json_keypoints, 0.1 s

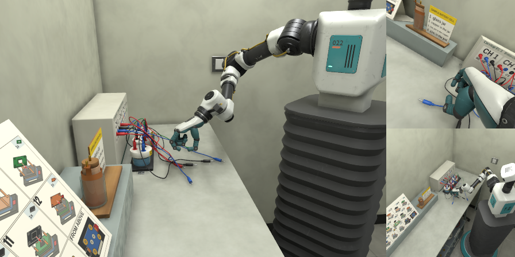R 348 -404 99, 27 12 -96, 82 -56 15, 12, tips 17 28 106, 17 67 108, 7 43 74, -10 40 66, -21 39 60. Base. Camera 1002 259 512, -69 -65 -33, -69 73 0
{"arm": {"points": [316.4, -419.2, 213.5, 335.0, -395.3, 96.3, 361.4, -413.4, 101.3], "thumb": [17.1, 27.6, 106.3], "index": [17.5, 66.6, 107.5], "middle": [6.5, 43.4, 74.3], "ring": [-9.6, 40.2, 65.7], "little": [-21.0, 39.4, 59.5]}, "base": [0.0, 0.0, 0.000]}

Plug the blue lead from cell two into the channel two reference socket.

{"arm": {"points": [318.5, -433.3, 178.4, 333.4, -384.3, 68.7, 361.5, -400.2, 70.2], "thumb": [17.0, 27.4, 106.3], "index": [17.6, 66.2, 107.3], "middle": [6.5, 43.9, 74.0], "ring": [-9.7, 40.1, 65.7], "little": [-20.7, 39.4, 59.6]}, "base": [0.2, -0.1, 0.000]}
